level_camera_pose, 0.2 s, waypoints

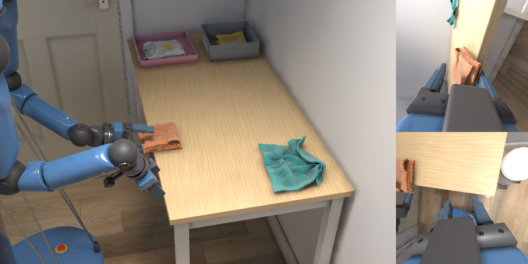R -129 1021 1111, 29 87 40, 49 23 -84, 50. L -172 1061 1385, 95 24 20, -23 97 -5, 74. Base. Camera 1093, 0 60 80, 100 0 0
R468755528529587540549523416050 L457765596595524520477597495074 B500500500

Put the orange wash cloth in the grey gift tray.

R468755528529587540549522416050 L458764597591536519465593493074 B501500500
